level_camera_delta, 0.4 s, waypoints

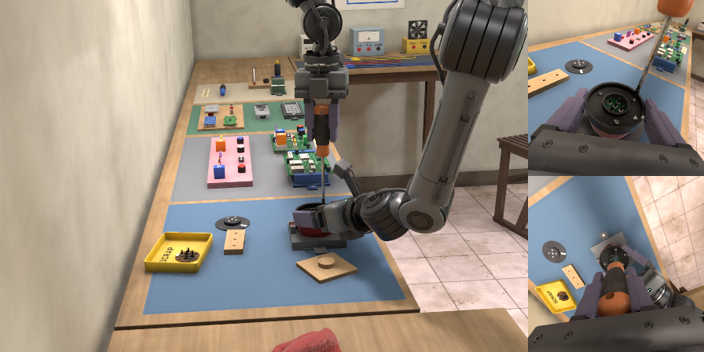R 98 338 1184, 0 100 -3, 97 -1 -24, 33. L 87 487 1152, -48 31 82, 86 0 51, 81. Base. Camera 544, -1 33 94, 100 4 0

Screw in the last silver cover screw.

R501500498500390500487 L500500500500500500491 B500500500
